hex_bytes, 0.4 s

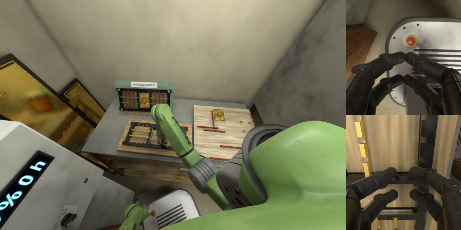R -56 652 346, -1 100 1, -10 1 -99, 16, tips 18 -16 146, 18 16 147, -18 16 146, -18 -16 147. L -193 1003 -18, 0 100 0, 92 0 38, 0, tips 18 9 146, 18 -4 146, -18 -6 146, -18 7 146. Base. Head -22 50. Camera 1495, 0 77 64, 100 0 0

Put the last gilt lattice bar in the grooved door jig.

C66740800800800800DEB800800800800800800800800800800800800800800800800800800FFF800800800800800800800800800800800800800800800800800
